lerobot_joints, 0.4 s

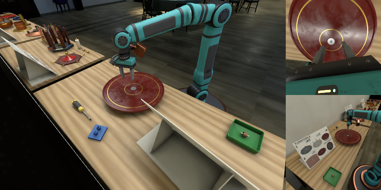R joints 21 0 101 3 81 132, 615 -198 148, -2 6 -100, 45 -89 -6, 55. Base. Camera 969 384 603, -47 -58 -67, -77 64 -2
{"j1.pos": 20.6, "j2.pos": 0.4, "j3.pos": 100.7, "j4.pos": 2.5, "j5.pos": 81.2, "j6.pos": 132.3, "grip.pos": 50, "forward.pos": 0.0, "left.pos": 0.0, "turn_left.pos": 0.0}

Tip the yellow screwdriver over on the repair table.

{"j1.pos": 22.5, "j2.pos": 9.2, "j3.pos": 91.8, "j4.pos": 8.0, "j5.pos": 86.8, "j6.pos": 76.6, "grip.pos": 50, "forward.pos": -0.1, "left.pos": -0.1, "turn_left.pos": 0.0}
